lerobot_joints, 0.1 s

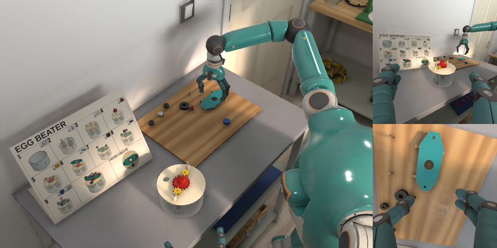R joints 85 109 -73 103 -74 81 39, 398 -501 111, 0 0 -100, -91 42 0, 77, tips 0 -48 145, 12 46 147, -12 47 146. L joints 25 41 18 117 -69 66 -135, 453 196 197, 36 -93 -7, -93 -37 0, 126, tips 0 75 145, 12 -74 147, -12 -74 147. Torso joints 447. Base. Camera 457 701 1170, 3 -69 -72, -100 -4 0
{"right_j1.pos": 84.6, "right_j2.pos": 109.2, "right_j3.pos": -73.4, "right_j4.pos": 102.9, "right_j5.pos": -74.4, "right_j6.pos": 80.6, "right_j7.pos": 39.0, "right_grip.pos": 61, "right_thumb_x.pos": 0.0, "right_thumb_y.pos": -47.7, "right_thumb_z.pos": 145.2, "right_index_x.pos": 11.5, "right_index_y.pos": 46.5, "right_index_z.pos": 146.5, "right_middle_x.pos": -11.5, "right_middle_y.pos": 46.5, "right_middle_z.pos": 146.3, "left_j1.pos": 24.5, "left_j2.pos": 41.1, "left_j3.pos": 17.8, "left_j4.pos": 117.0, "left_j5.pos": -69.2, "left_j6.pos": 66.1, "left_j7.pos": -135.0, "left_grip.pos": 100, "left_thumb_x.pos": 0.0, "left_thumb_y.pos": 75.1, "left_thumb_z.pos": 145.4, "left_index_x.pos": 11.5, "left_index_y.pos": -74.1, "left_index_z.pos": 146.5, "left_middle_x.pos": -11.5, "left_middle_y.pos": -74.1, "left_middle_z.pos": 146.5, "t1.pos": 447.1, "forward.pos": 0.0, "left.pos": 0.0, "turn_left.pos": 0.0}

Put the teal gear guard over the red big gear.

{"right_j1.pos": 80.6, "right_j2.pos": 110.4, "right_j3.pos": -75.9, "right_j4.pos": 98.9, "right_j5.pos": -73.8, "right_j6.pos": 75.8, "right_j7.pos": 45.2, "right_grip.pos": 61, "right_thumb_x.pos": 0.0, "right_thumb_y.pos": -48.1, "right_thumb_z.pos": 145.0, "right_index_x.pos": 11.5, "right_index_y.pos": 46.9, "right_index_z.pos": 146.5, "right_middle_x.pos": -11.5, "right_middle_y.pos": 46.9, "right_middle_z.pos": 146.3, "left_j1.pos": 24.5, "left_j2.pos": 41.1, "left_j3.pos": 17.8, "left_j4.pos": 117.0, "left_j5.pos": -69.2, "left_j6.pos": 66.1, "left_j7.pos": -135.0, "left_grip.pos": 100, "left_thumb_x.pos": 0.0, "left_thumb_y.pos": 75.2, "left_thumb_z.pos": 145.4, "left_index_x.pos": 11.5, "left_index_y.pos": -74.1, "left_index_z.pos": 146.5, "left_middle_x.pos": -11.5, "left_middle_y.pos": -74.1, "left_middle_z.pos": 146.5, "t1.pos": 447.1, "forward.pos": 0.0, "left.pos": -0.1, "turn_left.pos": 0.0}
